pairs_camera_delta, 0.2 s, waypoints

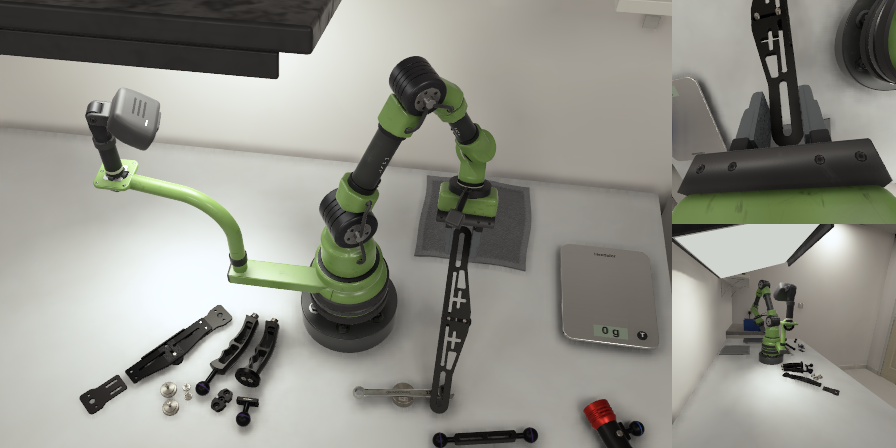R 214 36 1338, -6 89 45, -98 -13 13, 31. Camera 1240, -2 -64 -77

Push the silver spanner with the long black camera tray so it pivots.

position x=-2 y=-13 z=+11 rotation rx=+0.0 ry=-0.2 rz=-0.2 grip=-31
